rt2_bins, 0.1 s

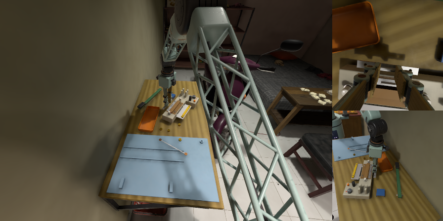R 897 275 92, -2 -2 -100, 90 -43 -1, 35. Camera 63 218 760, 73 6 -68, 9 -100 0

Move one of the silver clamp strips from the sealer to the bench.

0 129 130 114 128 128 128 223
